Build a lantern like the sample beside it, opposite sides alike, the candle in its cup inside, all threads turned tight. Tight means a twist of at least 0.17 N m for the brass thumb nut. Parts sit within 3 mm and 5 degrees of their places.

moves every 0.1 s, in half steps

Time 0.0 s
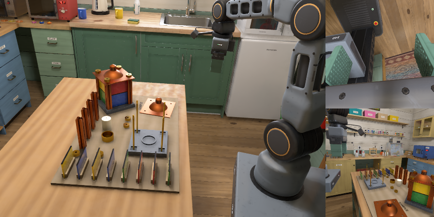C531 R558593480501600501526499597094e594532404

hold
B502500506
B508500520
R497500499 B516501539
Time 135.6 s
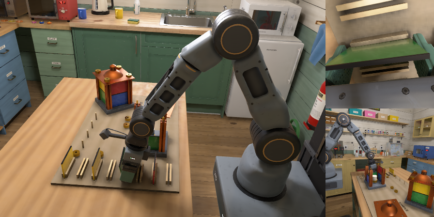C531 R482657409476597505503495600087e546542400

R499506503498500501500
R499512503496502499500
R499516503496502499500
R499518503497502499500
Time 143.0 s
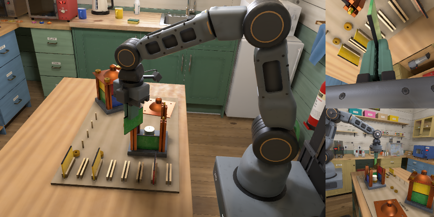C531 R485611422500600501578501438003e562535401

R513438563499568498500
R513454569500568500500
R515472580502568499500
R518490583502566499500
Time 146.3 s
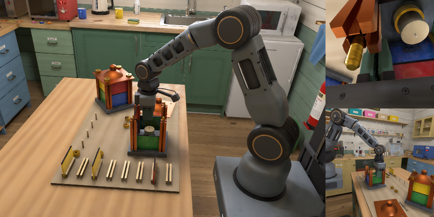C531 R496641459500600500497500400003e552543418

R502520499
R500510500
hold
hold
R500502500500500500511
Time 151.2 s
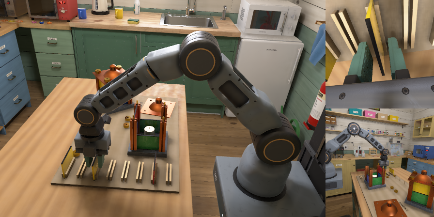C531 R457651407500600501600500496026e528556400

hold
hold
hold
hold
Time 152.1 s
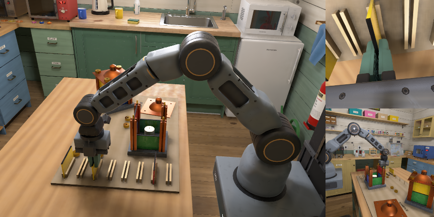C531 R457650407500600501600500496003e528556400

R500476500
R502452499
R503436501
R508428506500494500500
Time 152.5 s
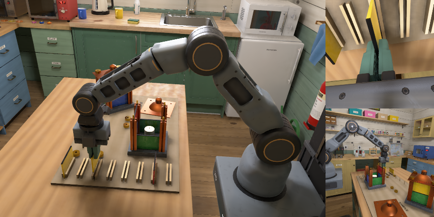C531 R457640407500600501600500497003e531553400

R527426516500472500500
R547428526500448500500
R555428532500438500500
R558428533499436498500
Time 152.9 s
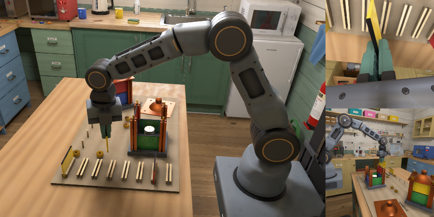C531 R467624413499600501594501535003e543544401

R558430533499436498500
R558430533500436500500
R560430534502436499500
R563434535502436499500
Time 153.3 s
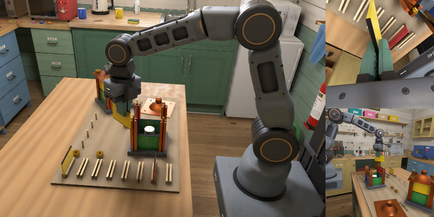C531 R481608420499600501567500574003e558537401

R571450539499434498500
R579472545499432498500
R579496545502436499500
R571514541502442499500
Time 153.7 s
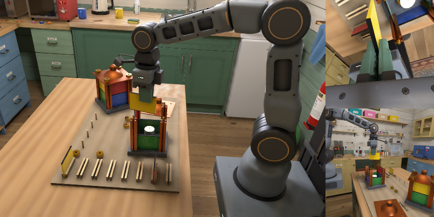C531 R497604430499600501523499597003e572533400

R553522531500454500500
R534522520500470500500
R516514509502484499500
hold
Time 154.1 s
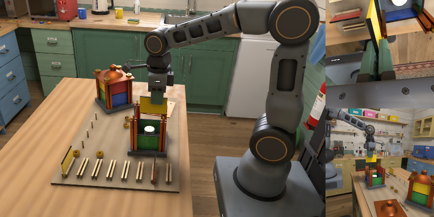C531 R504608433499600501503499600003e577532399

hold
R485506501
R473514501
R479524501
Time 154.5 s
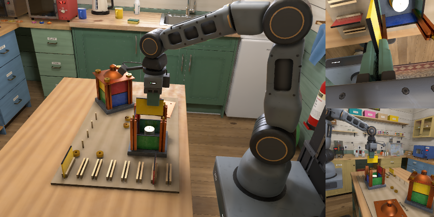C531 R500610434500600501503499600003e574533400

R494528500498498501500
R500522500
R500516500500500500500
R500512500
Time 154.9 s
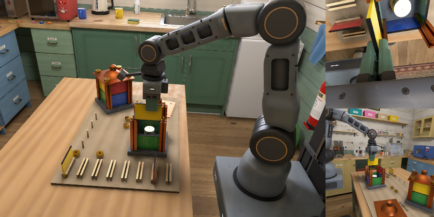C531 R500615434500600500503500600003e571533401

R500510500
hold
R500502500
hold
hold
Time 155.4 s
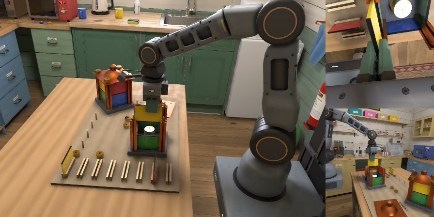C531 R500616434499600501503499600003e571533401

R500518500
R500538500
R500550500
R502550499
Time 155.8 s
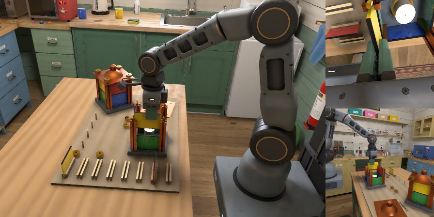C531 R500623434500600500503500600003e568534402

R502538499
R500524500
R500518500
R500514500
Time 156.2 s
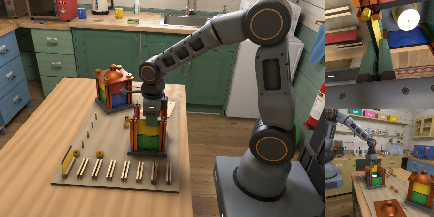C531 R500630434500600500503500600003e565535404

hold
hold
R500500500500500500511
hold
hold
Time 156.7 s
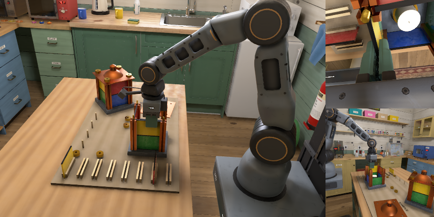C531 R500630434500600501502499600008e565535404

hold
hold
hold
hold
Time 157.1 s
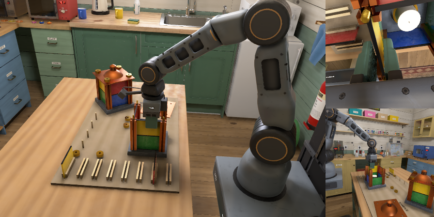C531 R500630434500600501502500600014e565535404

hold
R500476500
R497450499500502500512
R490436495500506500500
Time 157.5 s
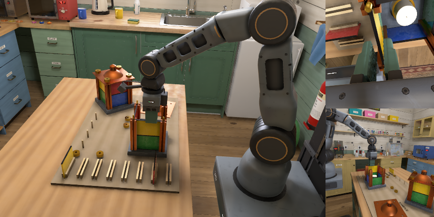C531 R500623433500600501504499600014e567534403

R476434491500514500500
R447452480500532500500
R422474470500548500500
R407494464499554498500
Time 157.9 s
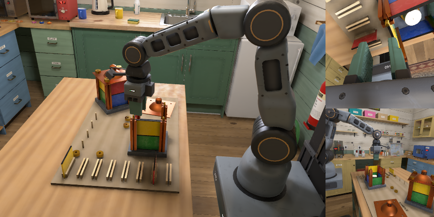C531 R486614428500600501531499595026e564535402

R407506464500556500500
R410520465500558500500
R414532464498558501500
R417546467499556503500
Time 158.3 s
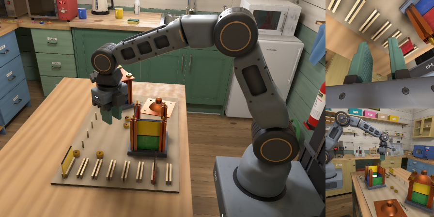C531 R467619420500600500568500573026e547542403

R421554468501556502500
R422558470500556500500
R422560470500556500500
R424560471501556502500
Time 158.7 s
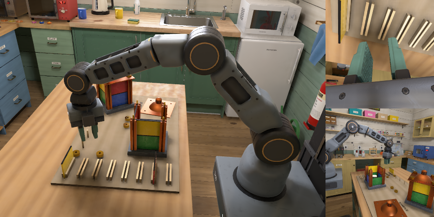C531 R450631414501600501592499538026e531554403

R427560472501554502500
R430556473499552503500
R437550475499546503500
R456536481501532502500
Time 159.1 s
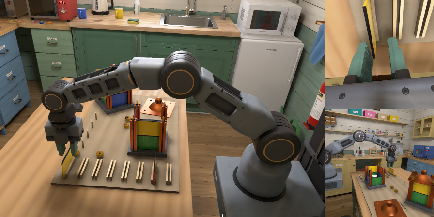C531 R436642408500600501600500503026e518569401

R473522490500520500500
R489510498
hold
R500500500
hold
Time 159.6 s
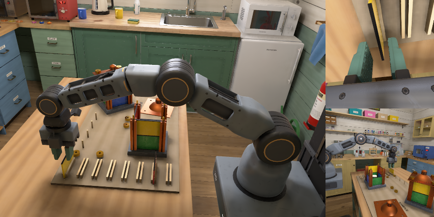C531 R433644407500600500600500497026e515574400

R500502500
R501514504
R503526508
R501530508
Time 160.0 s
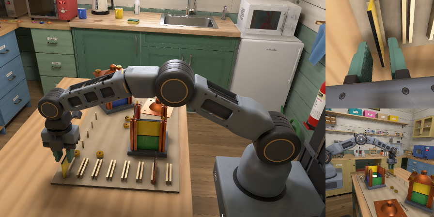C531 R433648408500600500600500497026e515575401

R501526504
hold
R500504500
R500500500
R500500500500502500474
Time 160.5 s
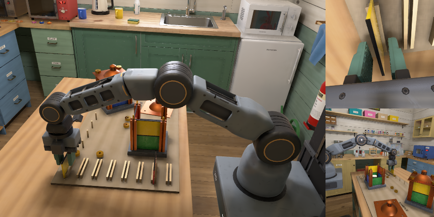C531 R433650408500600500600500497026e514576401

hold
hold
hold
hold
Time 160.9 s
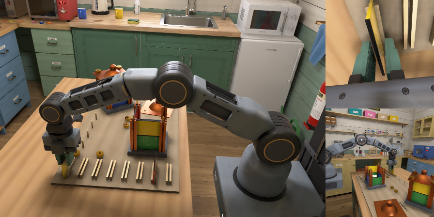C531 R433650408500600500600500496013e514576401

hold
hold
hold
hold
hold
